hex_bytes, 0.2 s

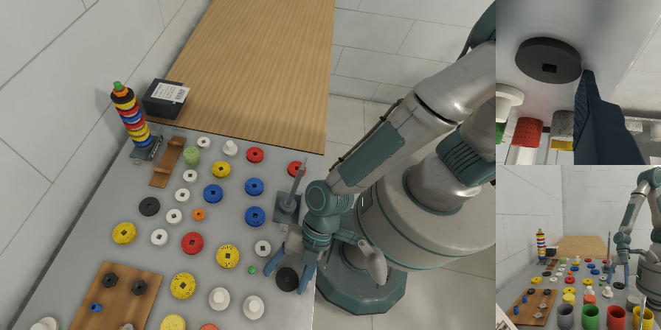R 152 695 113, -15 81 -56, 92 -9 -38, 72. Camera 714, 3 83 55, 100 -4 0

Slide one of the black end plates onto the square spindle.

7FF7F6800800800800873
